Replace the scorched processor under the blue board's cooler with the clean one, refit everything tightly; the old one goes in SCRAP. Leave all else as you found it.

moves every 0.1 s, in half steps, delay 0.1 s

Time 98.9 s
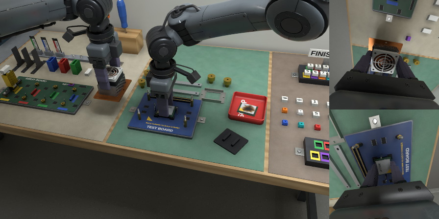C542 R492646411500600500472500404037e552551366 L454625422500600500528500596068e399555366

hold
hold
R500502500500500500510
R500502500500500500506
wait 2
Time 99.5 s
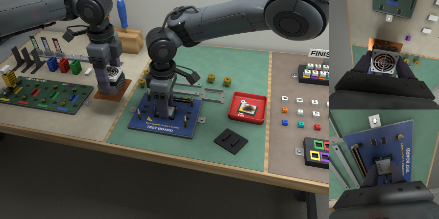C542 R493647410500600500472500404037e552551366 L454625422500600500528500596068e399555366

hold
hold
hold
hold
R501492502
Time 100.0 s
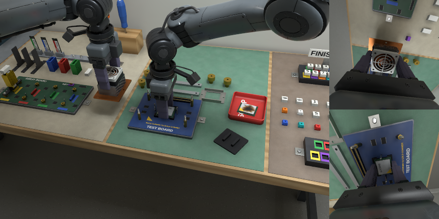C542 R493647410500600500472500404043e552551366 L454625422500600500528500596068e399555366

R502482503500500500524
R510468507
R524456512
R552458526
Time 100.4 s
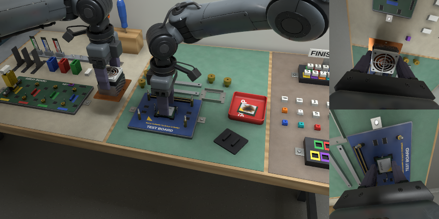C542 R494642411500600500472500404043e554550365 L454625422500600500528500596068e399555366

R577466540
R591478549
R594494550
R595510547
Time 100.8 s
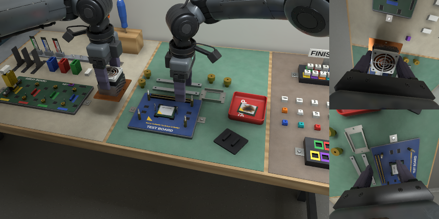C542 R511636420500600500472500404067e563547366 L454625422500600500528500596068e399555366

R588522544
R565532534
R538536521
R514524509
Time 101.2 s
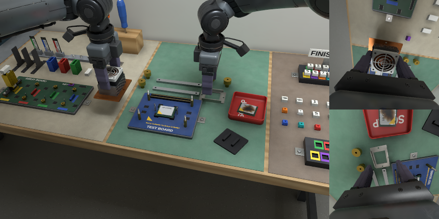C542 R528641429500600500472500404067e568544370 L454625422500600500528500596068e399555366

hold
R500502500
hold
hold
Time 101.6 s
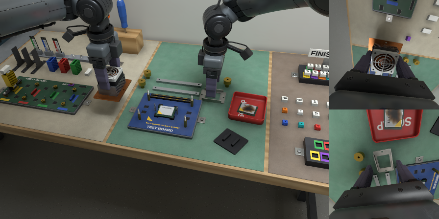C542 R529643429500600500472500404067e567544370 L454625422500600500528500596068e399555366

hold
R502518499
R502534499
R500532500
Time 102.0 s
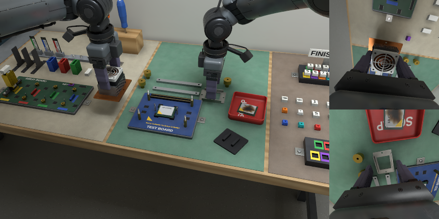C542 R529647429500600500472500404067e566544371 L454625422500600500528500596068e399555366

R501522502
R501514502
R500508500
hold
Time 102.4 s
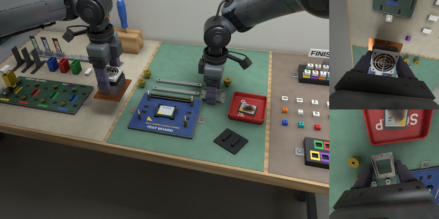C542 R529651429500600500472500404067e564544371 L454625422500600500528500596068e399555366

hold
R500500500500500500460
R500500500500500500460
R500500500500500500460
hold
R500500500500500500460
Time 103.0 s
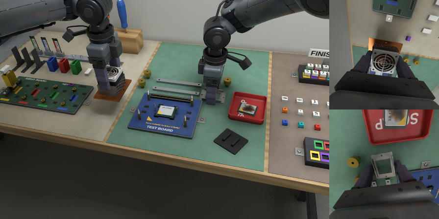C542 R529651429500600500472500404054e564544371 L454625422500600500528500596068e399555366

R500500500500500500460
R500500500500500500490
R500500500500500500490
R500500500500500500490
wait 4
R500492500
R500482500
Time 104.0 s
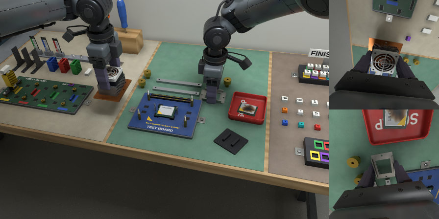C542 R529651429500600500472500404053e565544371 L454625422500600500528500596068e399555366

R497468500
R489456496
R472448489
R453448477
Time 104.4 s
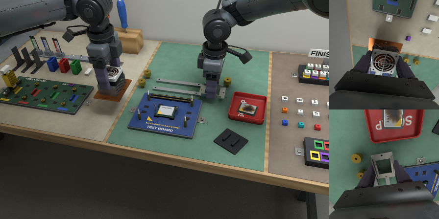C542 R528643428500600500472500404053e567544369 L454625422500600500528500596068e399555366

R435458469
R424472462
R420486460
R416498458
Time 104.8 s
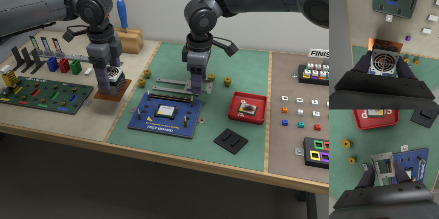C542 R513635421500600500472500404053e562548365 L454625422500600500528500596068e399555366

R417508459e462514496
R424514462
R444518472
R463522480
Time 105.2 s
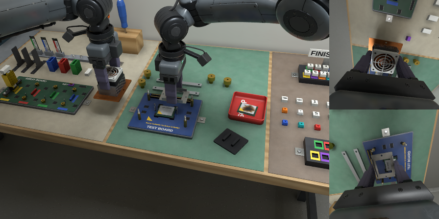C542 R496637412501600500472500404053e554551364 L454625422500600500528500596068e399555366

R481518491
R494508499
R501502502
hold
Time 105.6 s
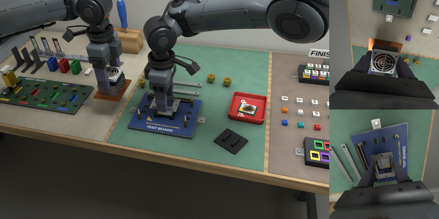C542 R492640410500600500472500404053e553551364 L454625422500600500528500596068e399555366

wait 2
R500500500
R500502500
R500506500
R500512500
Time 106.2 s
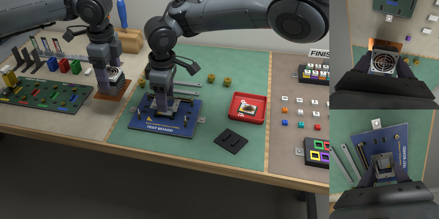C542 R493640410500600500472500404053e553551365 L454625422500600500528500596068e399555366

R500518500
R500524500
R500522500
R500514500
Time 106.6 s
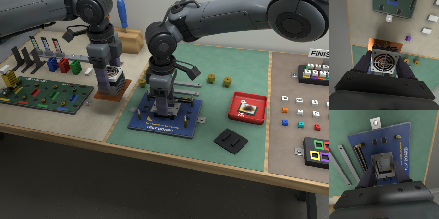C542 R493645410500600500472500404053e553551366 L454625422500600500528500596068e399555366

R498508501
R498506501
hold
hold
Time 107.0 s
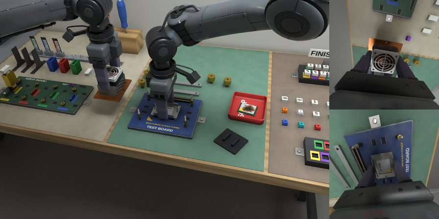C542 R493647410500600500472500404053e552551366 L454625422500600500528500596068e399555366

hold
R500500500498500501514
hold
hold
hold
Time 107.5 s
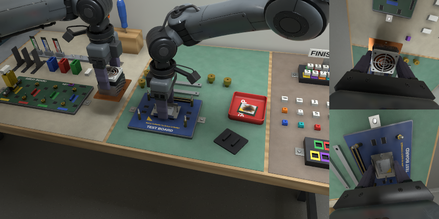C542 R492646410500600499472499404063e552551366 L454625422500600500528500596068e399555366

hold
R501500502
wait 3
R500496500
R500492500 L503498498
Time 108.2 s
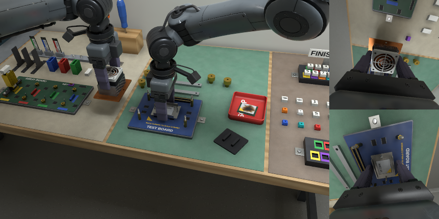C542 R493647410500600499472499404067e552551366 L454625422500600500528500596068e399555366

R500486500 L522496493
R504482502502500499461 L546496488
R520478507 L570496480
R540474513500500500500 L582496476
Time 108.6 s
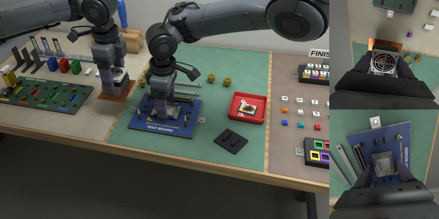C542 R493643411500600500472500404067e554551365 L461625420499600500528500596068e403556368

R567474523 L591498475
R586476528 L589500476
R597476533 L588502477
R598478532 L582506476
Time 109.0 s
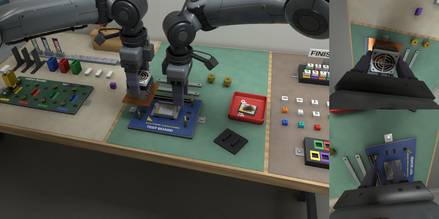C542 R509637416500600500472500404029e564548364 L480625414499600500528500596068e411557374

R598482532 L561510482
R593484531 L540512487
R576486526 L519510496
R556490518 L504504499
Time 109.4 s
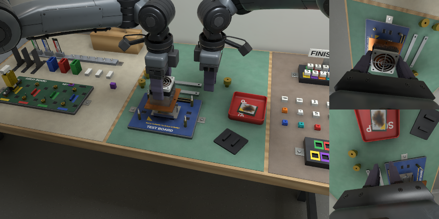C542 R530633423500600500472500404028e574543364 L492628410499600500528500596068e415557381

R528496511 L497500500
R508498504
hold
hold
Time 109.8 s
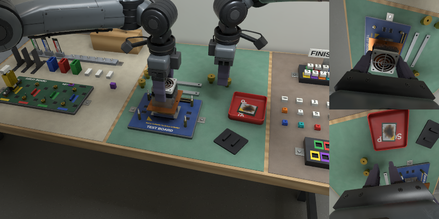C542 R535632424500600500472500404028e576542365 L492629410500600500528500596068e415557381

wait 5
L501498502
L501500502
R500500500 L500504500
L498508501
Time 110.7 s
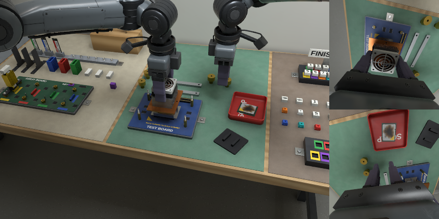C542 R535632424500600500472500404028e576542365 L493629411500600500528500596068e415557381

L498516501
L501522502
L501520502
L500512500
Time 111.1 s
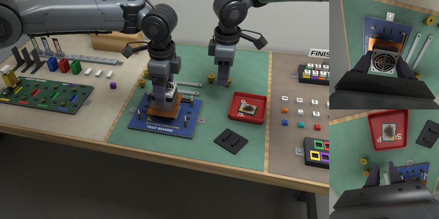C542 R535632424500600500472500404028e576542364 L492634411500600500528500596068e414556385

L500506500
hold
L500498500
hold
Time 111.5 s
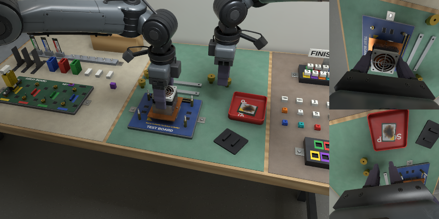C542 R535632424500600500472500404028e576542364 L492635411500600500528500596068e414556386

hold
L500502500500500500517
hold
hold
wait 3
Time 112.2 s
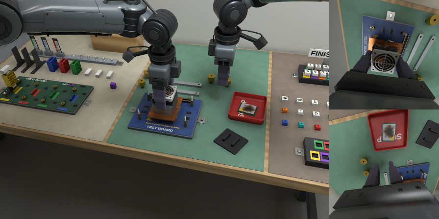C542 R535632424500600500472500404028e576542364 L492636411500600500528500596083e414556386

L500500500
hold
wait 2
L500490500
L500478500
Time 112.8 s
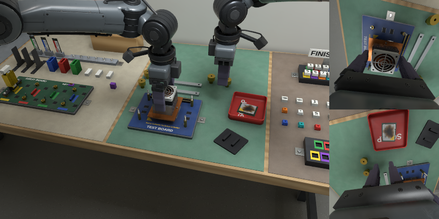C542 R535632424500600500472500404028e576542364 L492635411500600500528500596085e414556386

L502466499
L501458502500500500492
L496458515
L493468535
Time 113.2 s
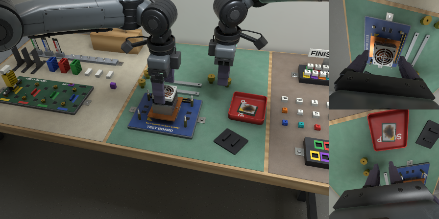C542 R535632424500600500472500404028e576542364 L492626412500600500528500596085e416557379

L486484562
L484500582
L482520590500500500492
L484538586
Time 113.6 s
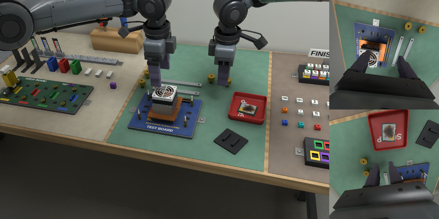C542 R535632424500600500472500404028e576542364 L489626428500600500528500596069e420556385

L486556572500500500492
L489568553
L494564532500500500492
L496550515
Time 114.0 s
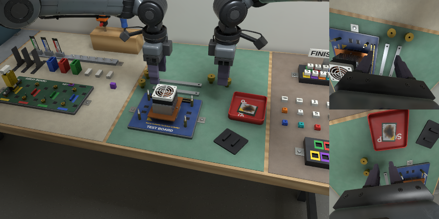C542 R535632424500600500472500404028e576542364 L487640440499600499528501596053e419553399

L498528504502500499492
hold
L499502498500500500492
hold
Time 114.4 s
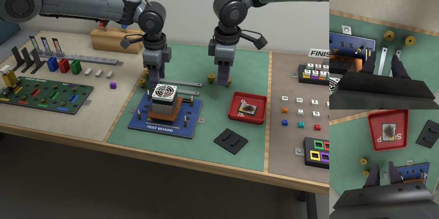C542 R535632424500600500472500404028e576542364 L486643441500600500528500596037e420552401

L502500499500500500492
hold
L500502500
L500518500
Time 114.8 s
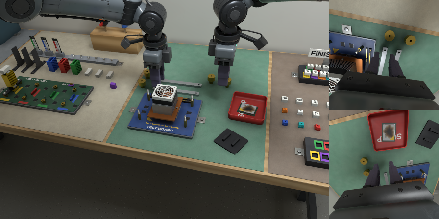C542 R535632424500600500472500404028e576542364 L487644441500600500528500596029e420552401

L500534500
L500530500
L501520502
L500512500
